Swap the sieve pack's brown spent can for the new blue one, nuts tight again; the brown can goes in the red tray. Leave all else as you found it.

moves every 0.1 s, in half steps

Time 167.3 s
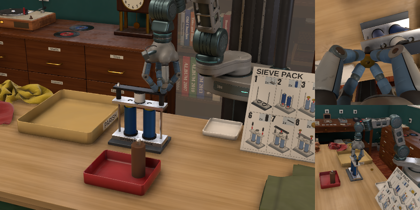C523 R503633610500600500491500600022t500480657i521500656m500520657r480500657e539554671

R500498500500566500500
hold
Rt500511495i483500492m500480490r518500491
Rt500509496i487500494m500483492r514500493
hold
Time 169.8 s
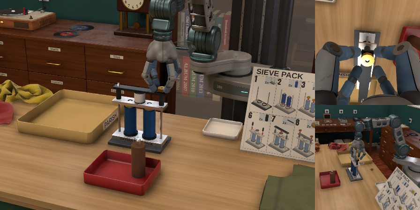C523 R503632610500600500419500441042t500470657i531500657m500530657r470500657e534555675

R500500500500388500500
R500500500500388500500
R500500500500388500500
R500500500500388500500
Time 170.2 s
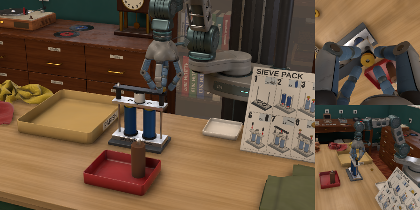C523 R503632610500600500490500400042t500470657i531500657m500530657r470500657e533556675

R500500500500388500500
R500500500500390500500
R500500500500390500500
R500500500499388502500
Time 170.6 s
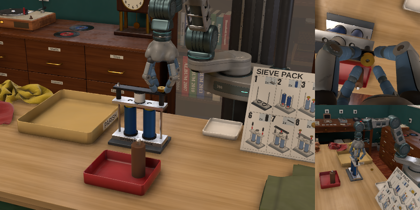C523 R503632610501600500559500419042t500470657i531500657m500530657r470500657e532557676

R500498500499388502500e494508505
R500498500500388500500
R500502500500388500500
R501502498500390500500
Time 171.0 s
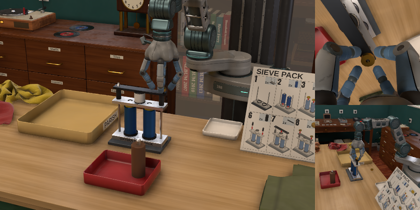C523 R503632610500600500600500501042t500470657i531500657m500530657r470500657e531559677

R502504501500390500500
R499504502499396502500
R500502500499434502500
hold
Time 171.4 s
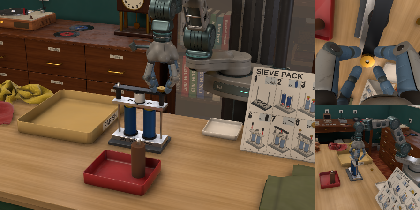C523 R503632611500600500576500565041t500470657i531500657m500530657r470500657e530559677

hold
R500500500500500500500
hold
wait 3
R500500500500502500500t500510500i490500500m500495500r510500500
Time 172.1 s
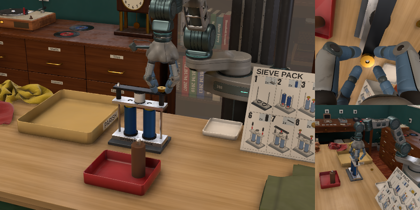C523 R503632610500600500575500566041t500470657i531500657m500530657r470500657e530559677

R500502500500504500500
R500502500500506500500t500504500m500495500r504500500
R500500500500506500500t500503500i496500500m500495500r503500500
R500500500500506500500t500499500i501500500m500495500r499500500
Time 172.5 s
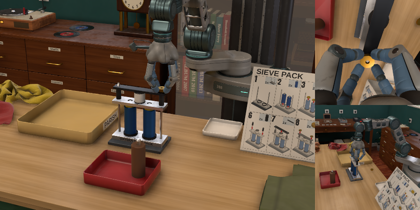C523 R503633610500600500578500563028t500478657i522500657m500524657r477500657e530559677

R500500500500514500500t500504499i495500498m500494498r506500498
R500500500500550500500t500510495i483500492m500485492r517500492
R500500500500588500500t500517491i474500486m500476486r526500486
R500500500500606500500
